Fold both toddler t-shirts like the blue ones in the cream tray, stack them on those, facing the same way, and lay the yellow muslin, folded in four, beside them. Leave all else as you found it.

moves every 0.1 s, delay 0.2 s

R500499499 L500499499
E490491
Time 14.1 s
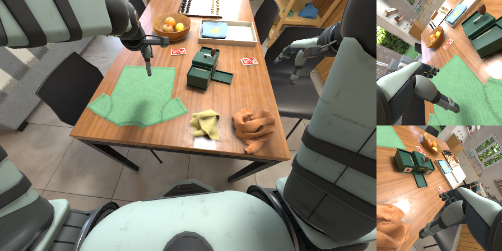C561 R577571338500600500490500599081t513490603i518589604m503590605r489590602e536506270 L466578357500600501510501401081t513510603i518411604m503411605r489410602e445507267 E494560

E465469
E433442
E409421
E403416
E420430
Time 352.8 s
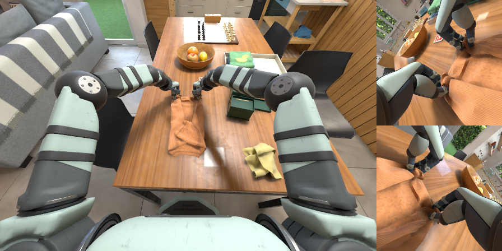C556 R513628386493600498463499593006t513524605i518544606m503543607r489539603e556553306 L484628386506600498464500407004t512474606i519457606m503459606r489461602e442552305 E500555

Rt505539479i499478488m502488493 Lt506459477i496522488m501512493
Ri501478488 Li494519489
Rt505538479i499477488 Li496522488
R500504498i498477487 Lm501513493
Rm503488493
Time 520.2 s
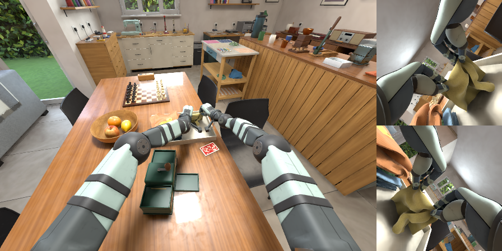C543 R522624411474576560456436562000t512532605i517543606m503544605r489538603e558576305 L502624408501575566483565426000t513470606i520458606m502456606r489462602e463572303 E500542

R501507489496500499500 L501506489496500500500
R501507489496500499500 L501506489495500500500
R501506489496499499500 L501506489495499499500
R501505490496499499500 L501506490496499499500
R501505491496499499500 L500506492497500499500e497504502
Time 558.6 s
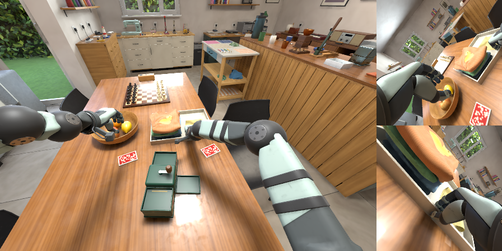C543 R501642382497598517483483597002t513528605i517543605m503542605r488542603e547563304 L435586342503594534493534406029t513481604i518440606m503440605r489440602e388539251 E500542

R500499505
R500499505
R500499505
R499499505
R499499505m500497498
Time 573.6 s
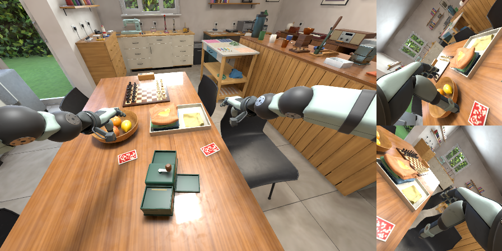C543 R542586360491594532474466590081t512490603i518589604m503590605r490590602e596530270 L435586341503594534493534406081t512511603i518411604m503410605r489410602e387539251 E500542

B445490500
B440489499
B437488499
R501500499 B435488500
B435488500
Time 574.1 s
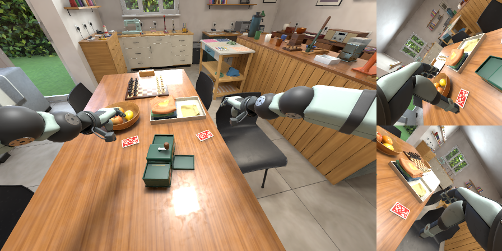C543 R542585360491594533474466590081t512490603i518589604m503590605r490590602e596530269 L435586342503594534493534406081t512511603i518411604m503410605r489410602e387539251 E500542

B438489500
B443490500
B450491500
L500501501 B458492499
B468494499
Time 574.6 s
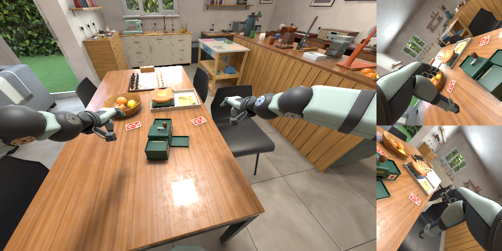C543 R542586361491594533474466590081t512490603i518589604m503590605r490590602e596530271 L435586343503594534493534406081t512511603i518411604m503410605r489410602e387539252 E500542

B478496500
B490498500
hold
hold
hold
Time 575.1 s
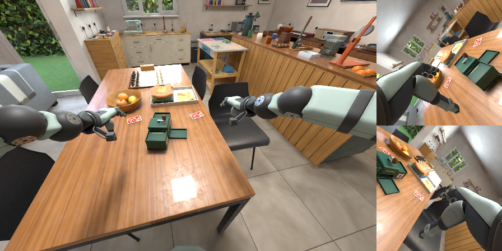C543 R542586361491594533474466590081t512490603i518589604m503590605r490590602e596530271 L435586343503594534493534406081t512511603i518411604m503410605r489410602e387539252 E500542

hold
hold
hold
hold
hold
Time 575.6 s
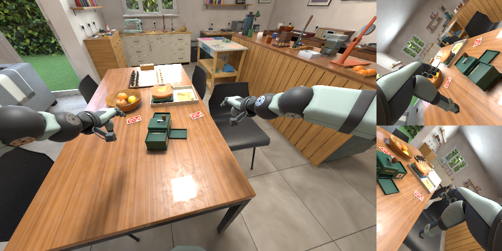C543 R542585361491594533474466590081t512490603i518589604m503590605r490590602e596530270 L435586342503594534493534406081t512511603i518411604m503410605r489410602e387539251 E500542

hold
hold
hold
hold
hold
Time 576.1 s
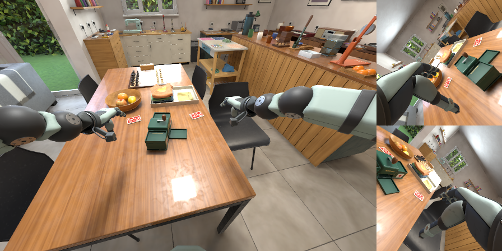C543 R542586361491594533474466590081t512490603i518589604m503590605r490590602e596530270 L435586342503594534493534406081t512511603i518411604m503410605r489410602e387539251 E500542

hold
hold
hold
hold
hold
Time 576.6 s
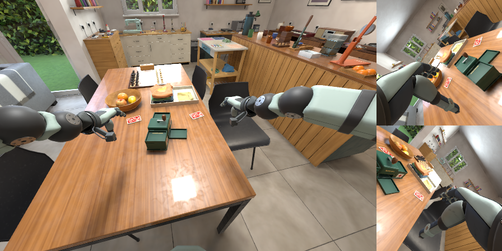C543 R542586361491594533474466590081t512490603i518589604m503590605r490590602e596530270 L435586342503594534493534406081t512511603i518411604m503410605r489410602e387539251 E500542

hold
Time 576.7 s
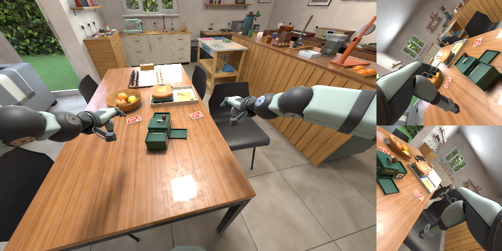C543 R542586361491594533474466590081t512490603i518589604m503590605r490590602e596530270 L435586342503594534493534406081t512511603i518411604m503410605r489410602e387539251 E500542

hold
hold
hold
hold
hold
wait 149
done
